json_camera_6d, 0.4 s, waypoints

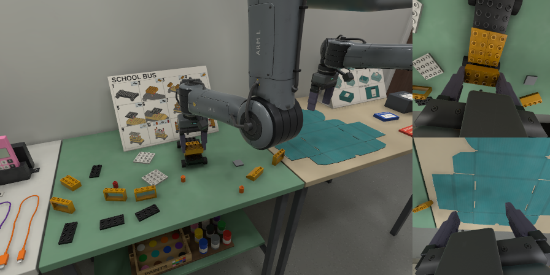R 445 -133 963, 0 86 51, 80 -31 51, 94. L -44 33 861, 1 86 51, 97 -12 19, 62. Base. Camera 1332, 0 -86 -51
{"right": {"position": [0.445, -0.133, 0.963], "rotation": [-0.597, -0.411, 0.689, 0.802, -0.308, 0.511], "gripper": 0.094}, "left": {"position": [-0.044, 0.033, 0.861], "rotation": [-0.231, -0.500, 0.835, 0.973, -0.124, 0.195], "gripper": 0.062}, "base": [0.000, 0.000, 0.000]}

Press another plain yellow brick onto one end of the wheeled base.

{"right": {"position": [0.445, -0.133, 0.963], "rotation": [-0.597, -0.411, 0.689, 0.802, -0.308, 0.512], "gripper": 0.094}, "left": {"position": [-0.043, 0.040, 0.864], "rotation": [-0.231, -0.500, 0.835, 0.973, -0.124, 0.195], "gripper": 0.052}, "base": [0.000, 0.000, 0.000]}
